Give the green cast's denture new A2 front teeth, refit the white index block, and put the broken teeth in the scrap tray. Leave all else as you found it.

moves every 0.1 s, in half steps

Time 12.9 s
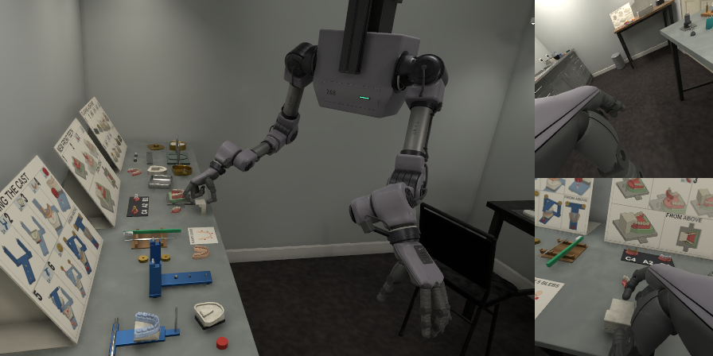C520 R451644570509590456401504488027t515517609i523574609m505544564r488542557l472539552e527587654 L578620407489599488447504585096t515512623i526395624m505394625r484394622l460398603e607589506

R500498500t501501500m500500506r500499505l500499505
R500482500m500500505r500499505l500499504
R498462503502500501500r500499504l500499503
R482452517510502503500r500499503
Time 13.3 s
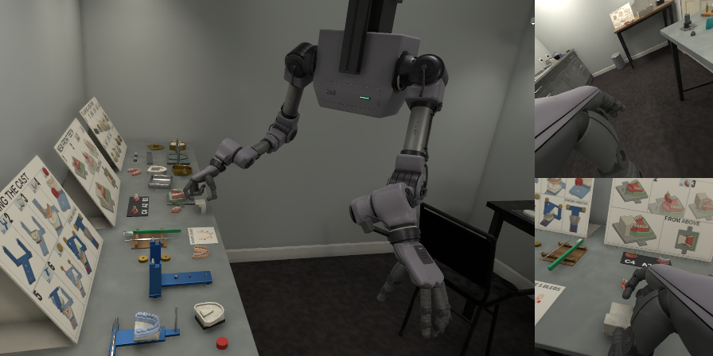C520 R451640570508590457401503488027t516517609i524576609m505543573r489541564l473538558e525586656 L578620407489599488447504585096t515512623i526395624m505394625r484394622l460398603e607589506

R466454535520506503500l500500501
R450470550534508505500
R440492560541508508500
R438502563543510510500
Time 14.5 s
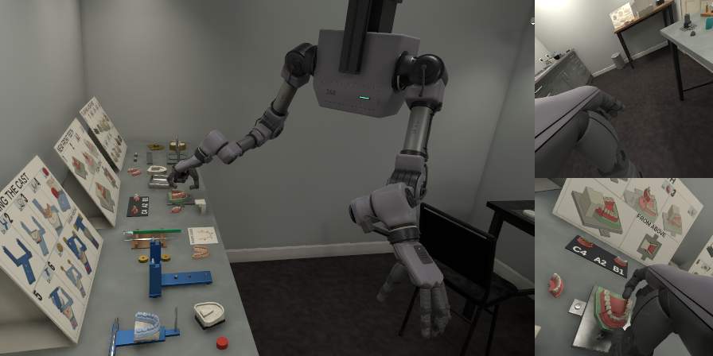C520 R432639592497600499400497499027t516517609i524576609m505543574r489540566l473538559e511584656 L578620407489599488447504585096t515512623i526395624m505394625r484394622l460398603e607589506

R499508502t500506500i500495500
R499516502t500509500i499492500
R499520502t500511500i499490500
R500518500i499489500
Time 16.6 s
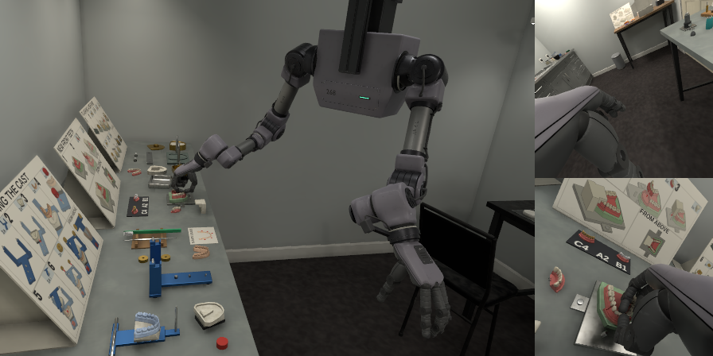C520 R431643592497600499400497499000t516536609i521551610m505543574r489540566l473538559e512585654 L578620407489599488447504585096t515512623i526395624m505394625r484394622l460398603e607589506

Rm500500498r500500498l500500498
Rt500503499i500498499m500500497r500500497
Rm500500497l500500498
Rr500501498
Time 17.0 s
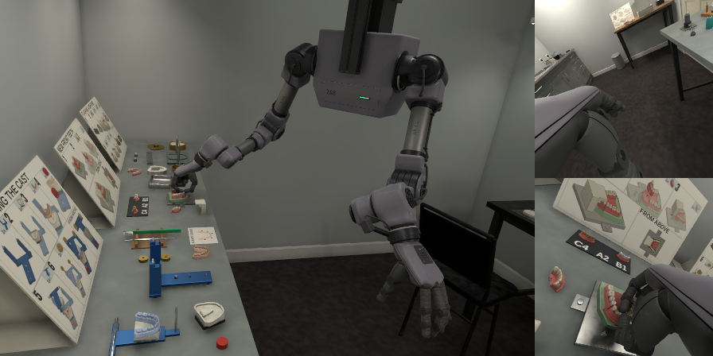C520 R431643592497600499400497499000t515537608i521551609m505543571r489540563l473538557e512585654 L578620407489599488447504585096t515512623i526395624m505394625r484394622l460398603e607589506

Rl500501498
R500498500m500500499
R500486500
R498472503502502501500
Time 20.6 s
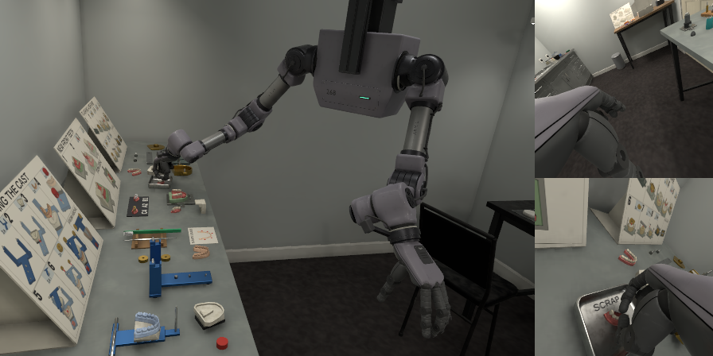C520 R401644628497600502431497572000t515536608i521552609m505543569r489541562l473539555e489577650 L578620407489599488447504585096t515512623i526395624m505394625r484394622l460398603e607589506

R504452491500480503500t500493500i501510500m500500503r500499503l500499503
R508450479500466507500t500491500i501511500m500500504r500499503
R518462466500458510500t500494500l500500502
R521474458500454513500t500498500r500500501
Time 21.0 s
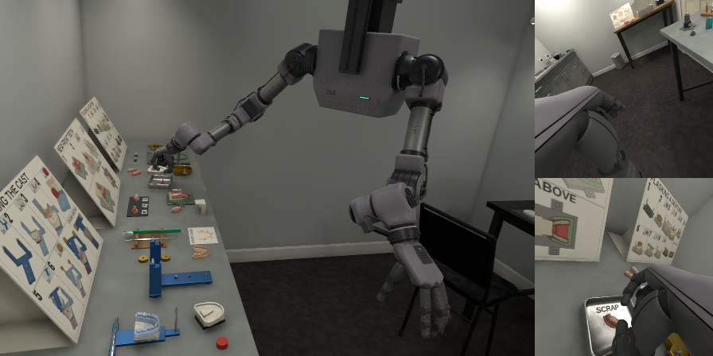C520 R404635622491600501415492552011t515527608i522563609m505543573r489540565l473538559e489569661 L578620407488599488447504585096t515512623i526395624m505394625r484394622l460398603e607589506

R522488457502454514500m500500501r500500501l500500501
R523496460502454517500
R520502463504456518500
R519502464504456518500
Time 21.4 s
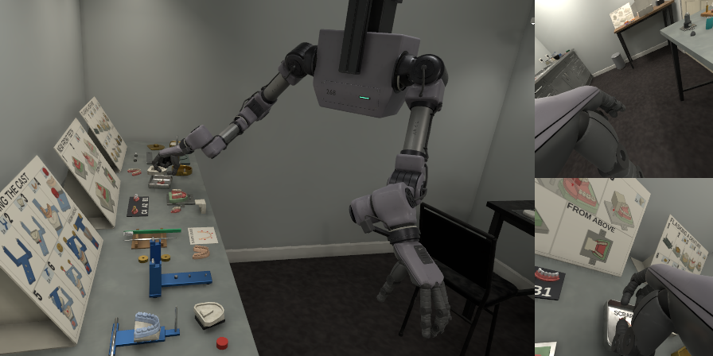C520 R408633614478598499404479520010t515528608i522564609m505543574r489540566l473538559e495568667 L578620407489599488447504585096t515512623i526395624m505394625r484394622l460398603e607589506

R518502466506456519500
R517502468507456520500
R517502468508456519500
R517502468510456517500
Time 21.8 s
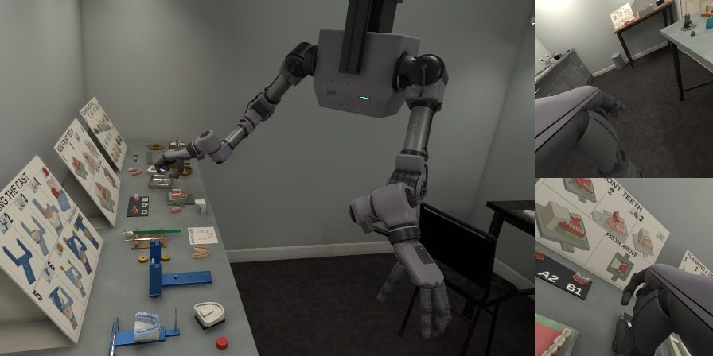C520 R411633606466594496407465487010t515528608i522564609m505543574r489540566l473538559e500568669 L578620407489599488447504585096t515512623i526395624m505394625r484394622l460398603e607589506

R516502469512456517500
R517504470515456514500
R516502469516456512500
R513500470517456510500
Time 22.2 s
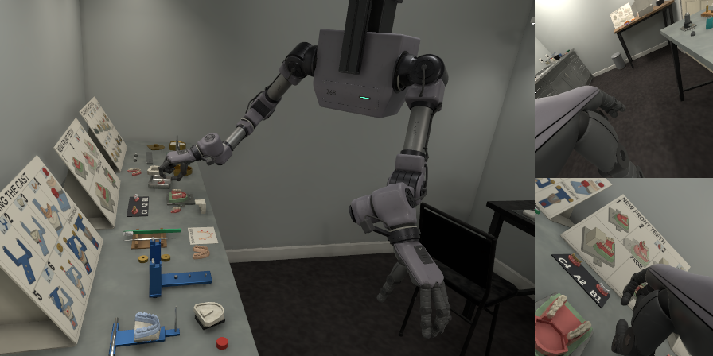C520 R415633599457590494421460454010t515528608i522564609m505543574r489540566l473538559e501567671 L578620407489599488447504585096t515512623i526395624m505394625r484394622l460398603e607589506

R513502470518456506500
R513500470519456502500
R512500471518458499500
R510500473517462498500
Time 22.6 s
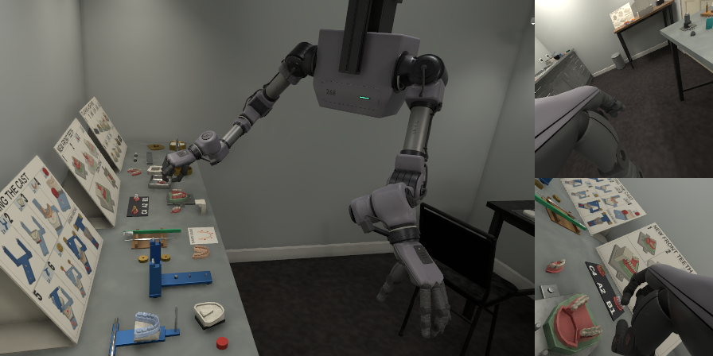C520 R417634593458591494441468426010t515528608i522564609m505543574r489540566l473538559e498565671 L578620407489599488447504585096t515512623i526395624m505394625r484394622l460398603e607589506

R509498472515466496500
R508498476514468495500
R510500477514468495500
R510500477516466492500
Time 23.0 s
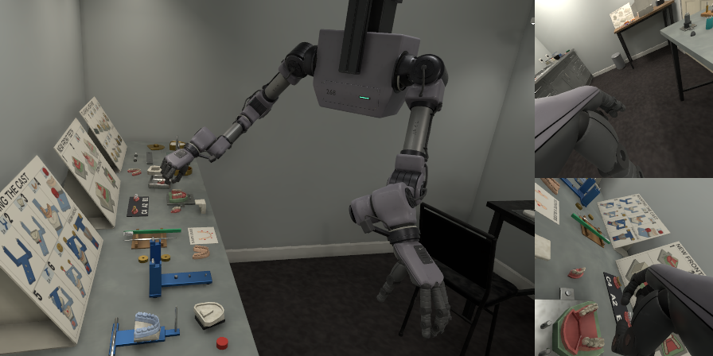C520 R420634588463593494460478411010t515528608i522564609m505543574r489540566l473538559e496566670 L578620407489599488447504585096t515512623i526395624m505394625r484394622l460398603e607589506

R510500473518462489500
R511498468518458486500
R512500467515456484500
R512498467513456482500
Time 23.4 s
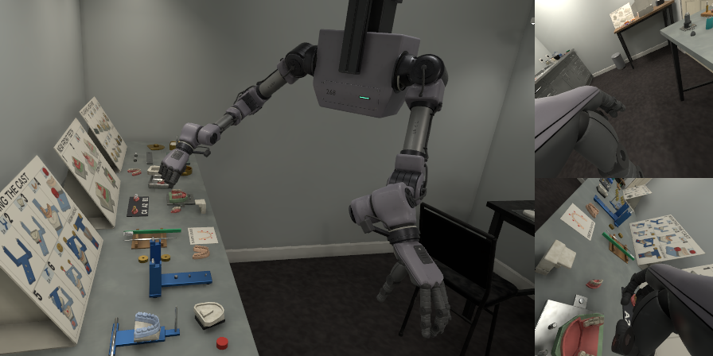C520 R422634581474596495488491401010t515528608i522564609m505543574r489540566l473538559e487562666 L578620407489599488447504585096t515512623i526395624m505394625r484394622l460398603e607589506

R512498467513456480500
R514498465513456480500
R514498461510456480500
R516502459507456480500
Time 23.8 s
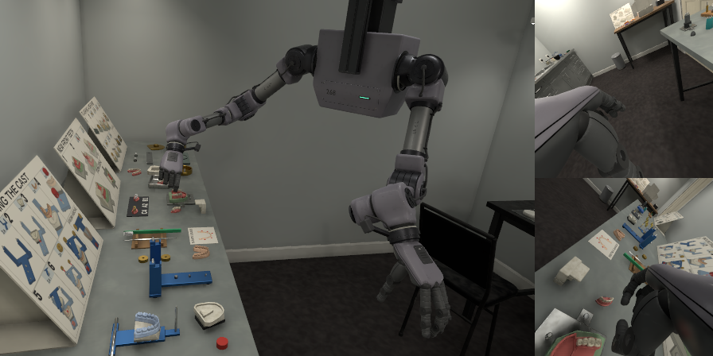C520 R426634573489599497520499402010t515528608i522564609m505543574r489540566l473538559e480567655 L578620407489599488447504585096t515512623i526395624m505394625r484394622l460398603e607589506

R515506456506456482500
R516518459505454484500
R514532461502456487500
R513538470502464491500
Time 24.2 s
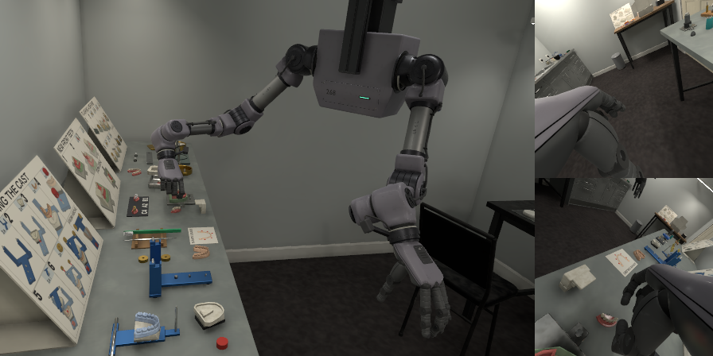C520 R430638564501600497551497414010t515528608i522564609m505543574r489540566l473538559e479577634 L578620407489599488447504585096t515512623i526395624m505394625r484394622l460398603e607589506

R506538485502478494500
R502528497502488497500
hold
hold
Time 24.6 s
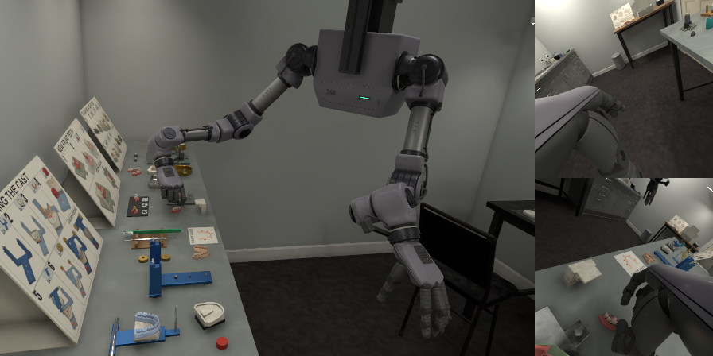C520 R430643563503600497558496419010t515528608i522564609m505543574r489540566l473538559e478579624 L578620407489599488447504585096t515512623i526395624m505394625r484394622l460398603e607589506

hold
hold
hold
R500510500
R499520502
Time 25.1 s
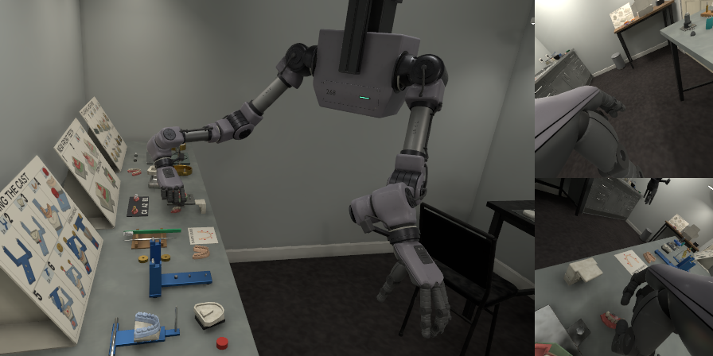C520 R430644563503600498558497419010t515528608i522564609m505543574r489540566l473538559e479579624 L578620407489599488447504585096t515512623i526395624m505394625r484394622l460398603e607589506

R500524500
R500526500
R498522499
R498518499
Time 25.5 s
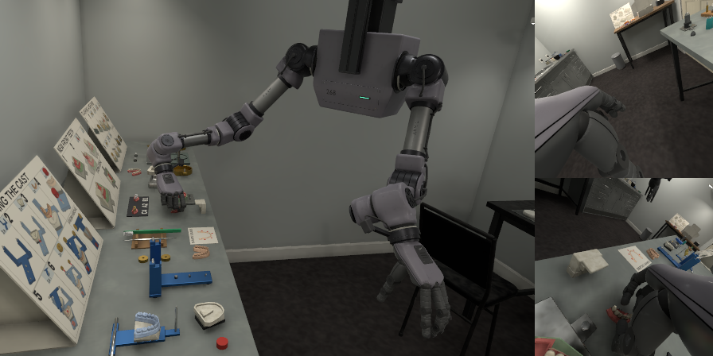C520 R430649563503600498558496418010t515528608i522564609m505543574r489540566l473538559e479580620 L578620407489599488447504585096t515512623i526395624m505394625r484394622l460398603e607589506

R500510500
hold
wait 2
Rt500504500i500497500
Rt500505500i499496500
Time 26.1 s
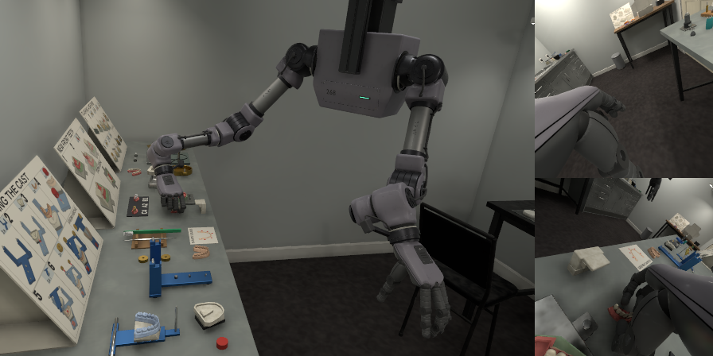C520 R430650563503600498558497418010t515529608i522564609m505543574r489540566l473538559e479580620 L578620407489599488447504585096t515512623i526395624m505394625r484394622l460398603e607589506

Rt500505500i499496500
Ri499496500
Rt500498500i500499500
Rt501501498i500497498m500500499r500500499
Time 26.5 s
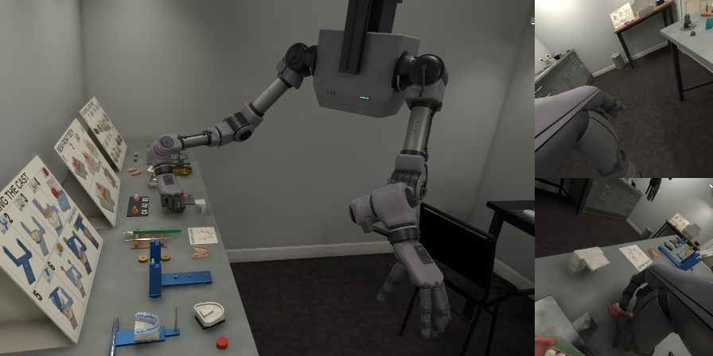C520 R430650563503600498558497419005t515532609i522560610m505543574r489540566l473538559e479580620 L578620407489599488447504585096t515512623i526395624m505394625r484394622l460398603e607589506

Rt501504497i500496497m500500497r500500497l500500497
Rt501507497i499493497
R500490500m500500497r500500497
R500476500m500500497r500500497l500500498
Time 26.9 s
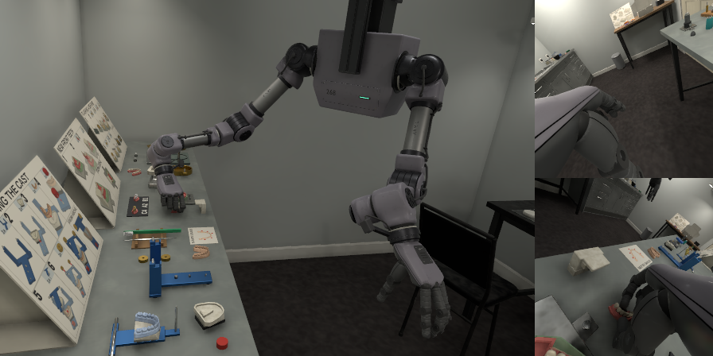C520 R430649563503600498558497418005t516531608i522560609m505543571r489540563l473538556e479580620 L578620407489599488447504585096t515512623i526395624m505394625r484394622l460398603e607589506

R498468503500508503500m500500497l500500498
R498466506500522507500m500500497r500500497l500500498
R503468510496532512500
R505470514492540517500m500500497r500501497l500501498
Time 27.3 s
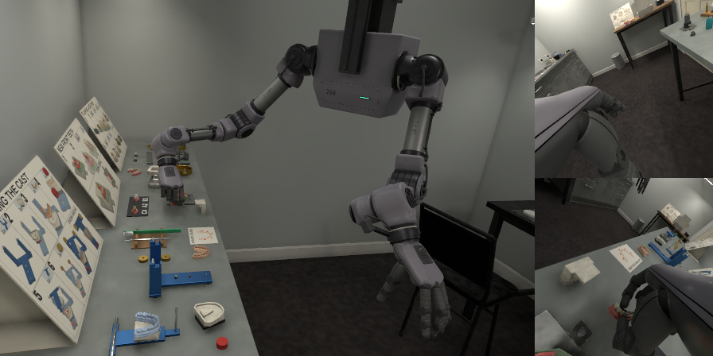C520 R430642564497600497546499411005t515531608i522559610m505543567r489540560l473538554e481579632 L578620407488599488447504585096t515512623i526395624m505394625r484394622l460398603e607589506

R505474516488542519500
R505478516484542521500
R506482519483542522500m500501498r500501498l500501498
R504486521483540522500
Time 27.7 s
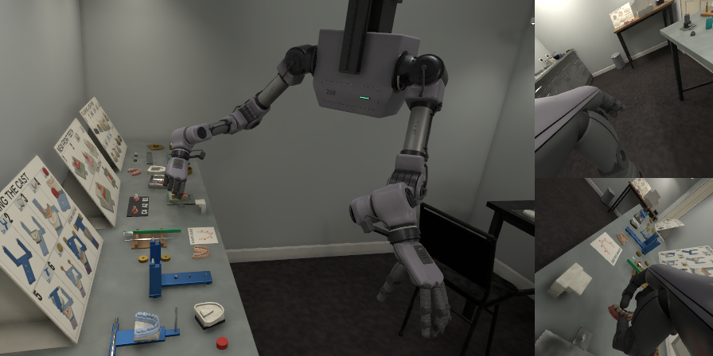C520 R430637568480598492516495401005t515531608i522559610m505543565r488541557l473539552e488574653 L578620407488599488447504585096t515512623i526395624m505394625r484394622l460398603e607589506

R504488521481540518500
R503490520480540517500m500501498r500501499l500501499
R503492522478542516500
R502494524478544513500
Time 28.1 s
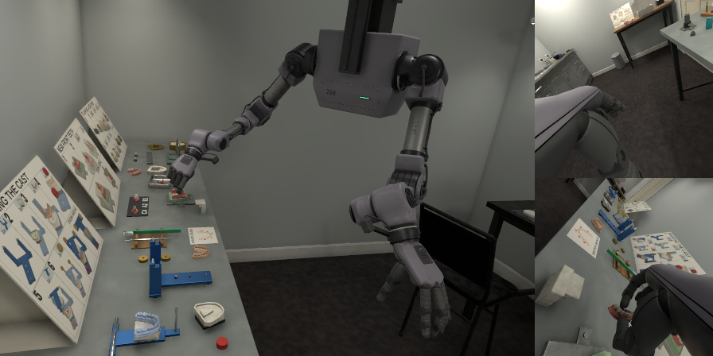C520 R431634572465593486487481403006t515531608i522559610m505545563r488543556l472540551e498573663 L578620407488599488447504585096t515512623i526395624m505394625r484394622l460398603e607589506

R502496524480542507500
R502500524480542500500
R502502524482544494500
R500502523484544488500
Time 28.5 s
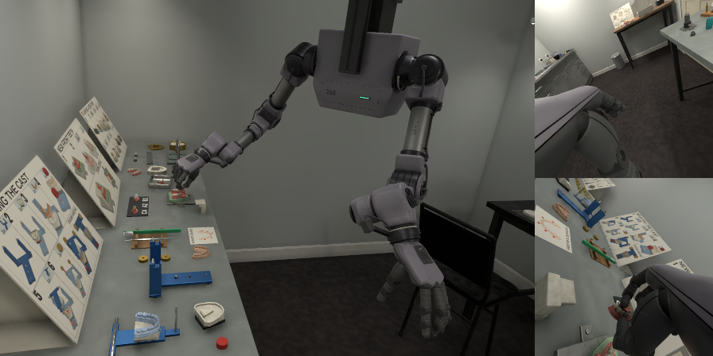C520 R431633577461591485458467416006t515531608i522559610m505545562r488543555l472540551e508576666 L578620407488599488447504585096t515512623i526395624m505394625r484394622l460398603e607589506

R498502523486544485500
R496502525490544480500
R498500523492542477500
R496498522495542474500
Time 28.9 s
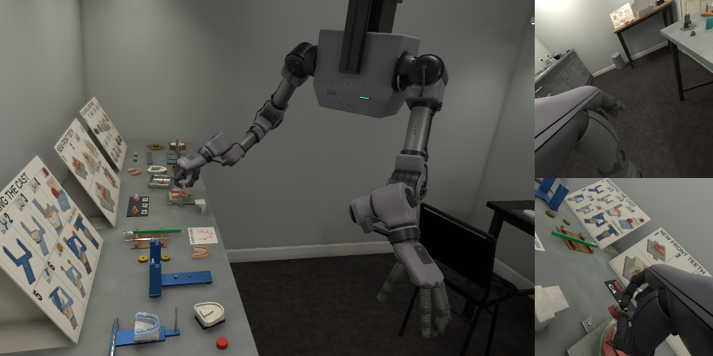C520 R431634582470595488429470436006t515531608i522559610m505545562r488543555l472540551e510576666 L578620407489599488447504585096t515512623i526395624m505394625r484394622l460398603e607589506

R496500522498540473500
R498502523502540474500
R498506526504542475500
R498510526502542477500
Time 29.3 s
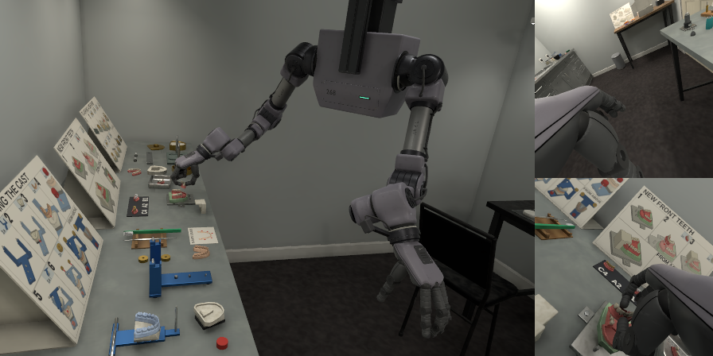C520 R431634588487599494408486462006t515531608i522559610m505545562r488543555l472540551e508576665 L578620407489599488447504585096t515512623i526395624m505394625r484394622l460398603e607589506

R496518522504540481500
R498526516504536485500
R501530508502526491500
R501532506502512497500
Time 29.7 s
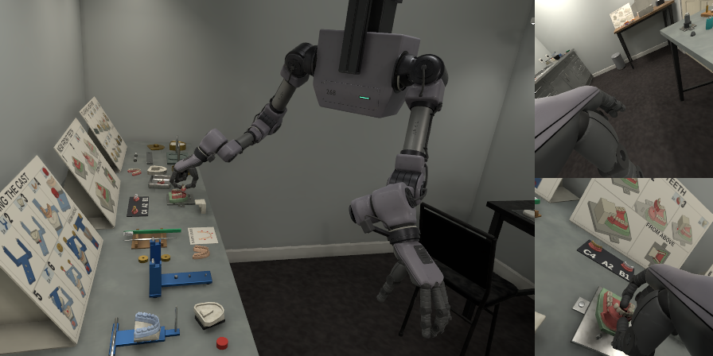C520 R431639591497600498401497487006t515531608i522559610m505545562r488543555l472540551e509581659 L578620407489599488447504585096t515512623i526395624m505394625r484394622l460398603e607589506

R499526502503504500500
R498512499
hold
R500500500
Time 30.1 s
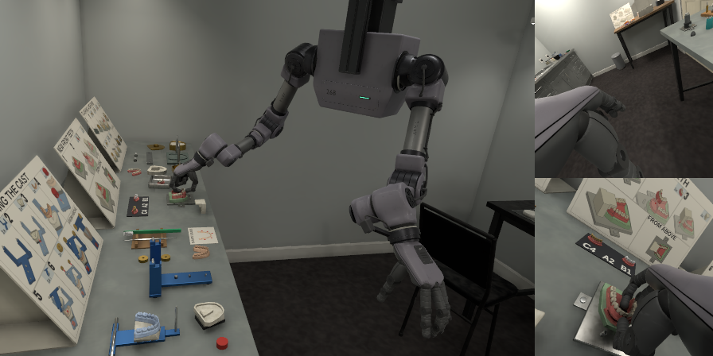C520 R431643592497600499401497489006t515531608i522559610m505545562r488543555l472540551e511583657 L578620407489599488447504585096t515512623i526395624m505394625r484394622l460398603e607589506

hold
R500502500499498502500
R499506504496496502500
R499510504496494502500
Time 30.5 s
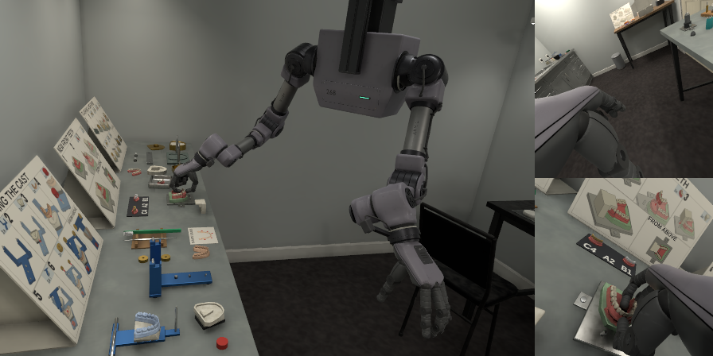C520 R431643592496600497401496487006t515531608i522559610m505545562r488543555l472540551e511582658 L578620407489599488447504585096t515512623i526395624m505394625r484394622l460398603e607589506

R498510503
R499508502
hold
R500500500
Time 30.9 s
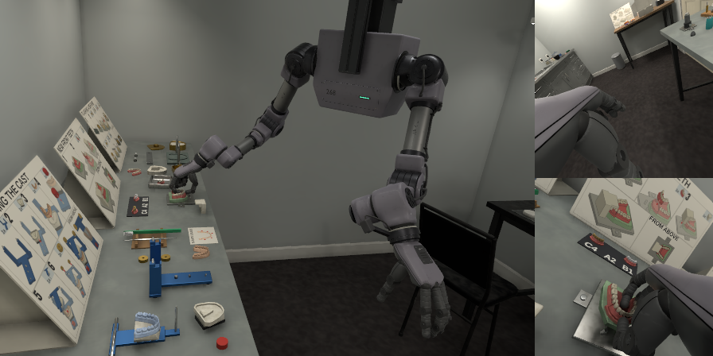C520 R431645592496600497401495486006t515531608i522559610m505545562r488543555l472540551e511582658 L578620407489599488447504585096t515512623i526395624m505394625r484394622l460398603e607589506

hold
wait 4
Rt500505499i499495497
R500498500t500501499i500499499
Rt500499500i500501500
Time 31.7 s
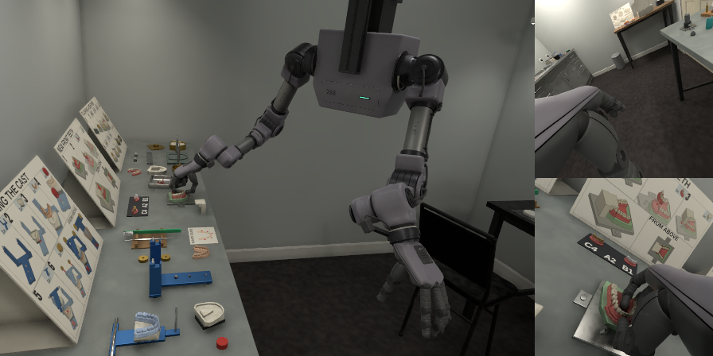C520 R431644592496600497401496486006t515531608i522559609m505545562r488543555l472540551e511582658 L578620407489599488447504585096t515512623i526395624m505394625r484394622l460398603e607589506

R500494500
R500484500t500499500i500502500
R503470500497500500500t500496500i500505500m500499504r500499504l500499503
R514456488490500497500t500493501i501508500m500498507r500499505l500499504
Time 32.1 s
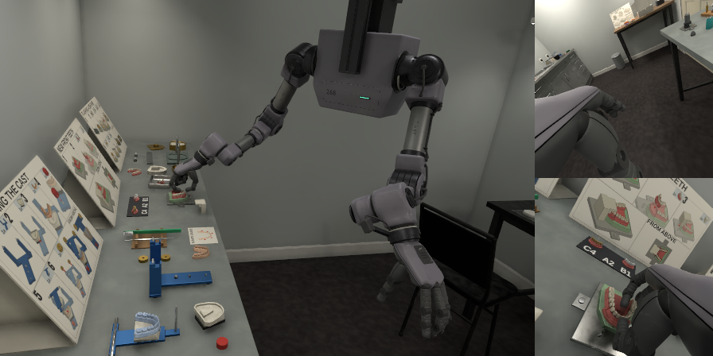C520 R431641592496600496401495486009t515530608i522562609m505545563r488542556l472540551e510580660 L578620407488599488447504585096t515512623i526395624m505394625r484394622l460398603e607589506

R528450473482502494500t500490500i501510500m500499508r500500506l500499504
R546466452470502490500t501492499i501511500m500499507r500499506l500499505
R561486435460502487500t500490501i501510500m500500505l500499504
R566500432460502487500t500494500r500498504l500499504
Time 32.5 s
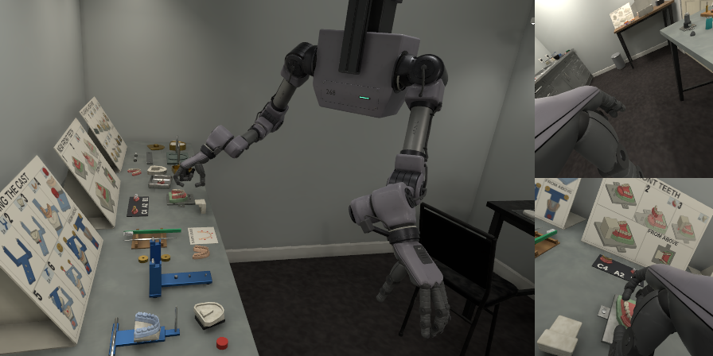C520 R440634582502597475401499488025t516519608i523574610m505543572r489541564l473538557e512579664 L578620407488599488447504585096t515512623i526395624m505394625r484394622l460398603e607589506

R563504435464500488500
R546514452476500492500m500500501
R525522474488500496500
R510516487494500498500
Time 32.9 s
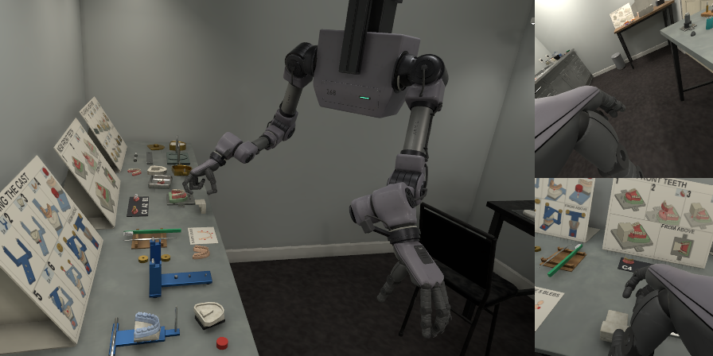C520 R451636571507590458401502488030t515515608i524577610m505543574r489540566l473538559e524585657 L578620407489599488447504585096t515512623i526395624m505394625r484394622l460398603e607589506

hold
hold
hold
R500516503
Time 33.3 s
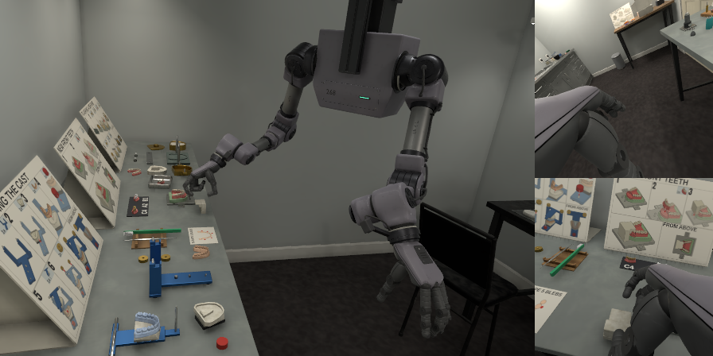C520 R451637570508590457401503488030t515515608i524577610m505543574r489540566l473538559e525586657 L578620407489599488447504585096t515512623i526395624m505394625r484394622l460398603e607589506

R500530503501498498500
R500534500
R498528499500498500500
R500516500
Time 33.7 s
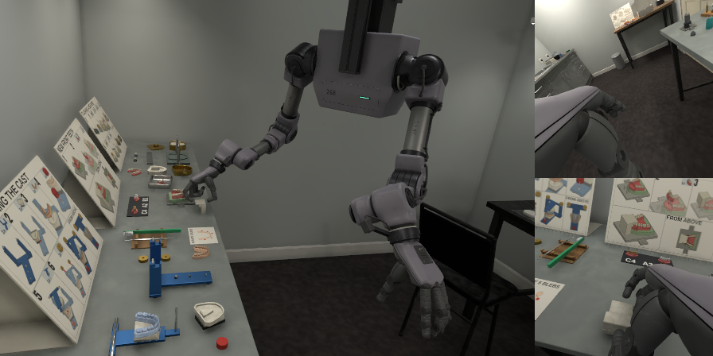C520 R451643570509590457401503487030t515515608i524577610m505543574r489540566l473538559e526587655 L578620407489599488447504585096t515512623i526395624m505394625r484394622l460398603e607589506

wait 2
R500500500
Rt500502500i500498500
Rt500505500i499495500
hold
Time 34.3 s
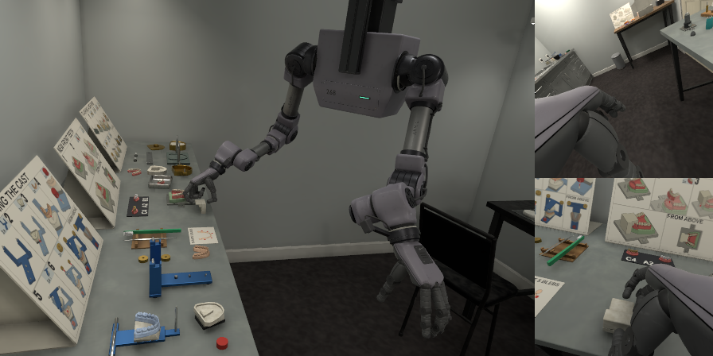C520 R451644570509590457401503487029t515516608i524577610m505543574r489540566l473538559e526587654 L578620407489599488447504585096t515512623i526395624m505394625r484394622l460398603e607589506

Rt500505500i499495500
Rt500504500i499495500
Ri499495500
Rt500503500i499495500
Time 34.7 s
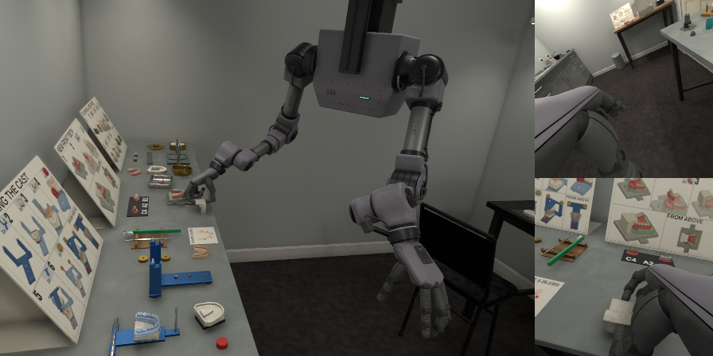C520 R451644570509590457401503487019t515522608i523570610m505543574r489540566l473538559e526587654 L578620407489599488447504585096t515512623i526395624m505394625r484394622l460398603e607589506

Rt500499500i500499499
Rt501503499i500496498m500500498r500500498l500500499
Rt501506498i500493497m500500497r500500497l500500497
R500498500t501508498m500500497
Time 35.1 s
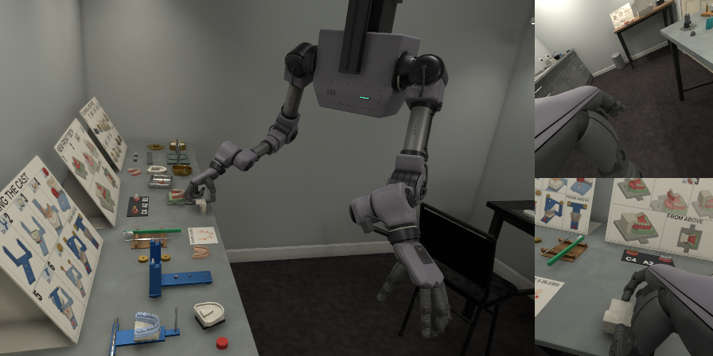C520 R451644570509590457401503487018t515522608i523568609m505543572r489540564l473538557e526587654 L578620407489599488447504585096t515512623i526395624m505394625r484394622l460398603e607589506

R499484502t501509498i500492497m500500497r500500497
R495468506i499492497m500500497r500500497l500500498
R483454522m500500497l500500498
R470450540500502500500m500500497r500500497l500500498
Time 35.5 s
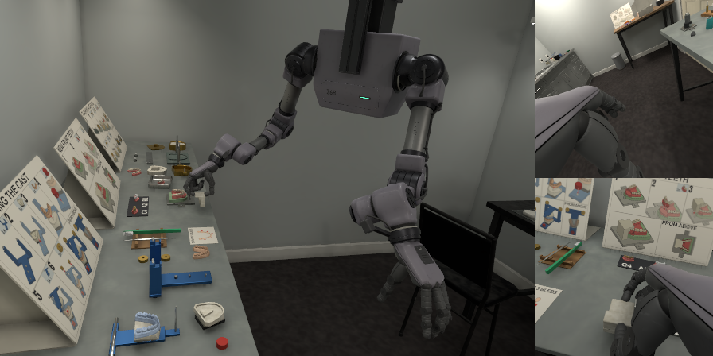C520 R449636574508590457401503487018t515523608i523568609m505543568r489540560l473538555e522583660 L578620407489599488447504585096t515512623i526395624m505394625r484394622l460398603e607589506

R457464560m500500497l500501498
R449486572m500500497r500501497l500501498
R447500570
R453508562m500501498r500501498l500501498
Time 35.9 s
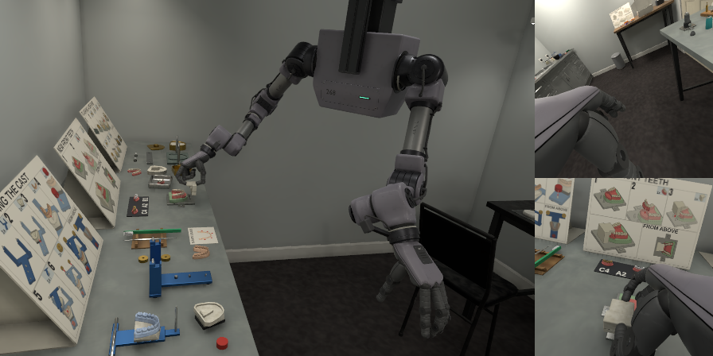C520 R438633588508590457401503488018t515523608i523568609m505543565r488541557l473539553e503563675 L578620407488599488447504585096t515512623i526395624m505394625r484394622l460398603e607589506

R470518543
R486526522499502502500
R496520505m500501498r500502499l500501499
hold
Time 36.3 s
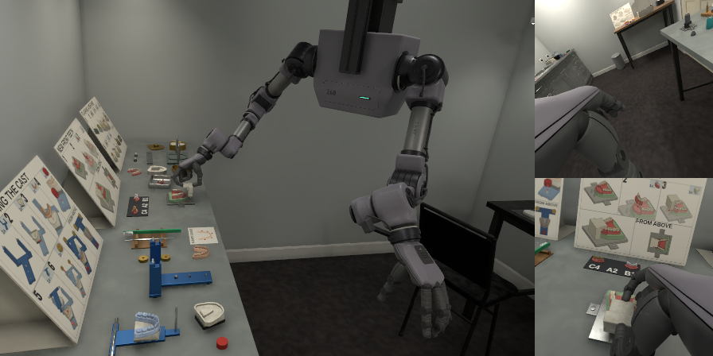C520 R435638592508590456401503488018t515523608i523568609m505545563r488542556l472540551e501560676 L579620407489599488447504585096t515512623i526395624m505394625r484394622l460398603e607589506

R499500502
hold
R502500501501500498500
R499504502501500496500
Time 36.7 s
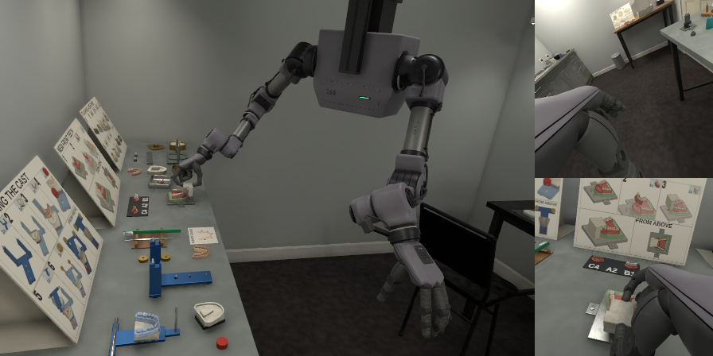C520 R435638593508590457401503488018t515523608i523568609m505545562r488543556l472540551e501560676 L578620407489599488447504585096t515512623i526395624m505394625r484394622l460398603e607589506

R497508500500500493500
R499510502
R500510500501502496500
R500510500
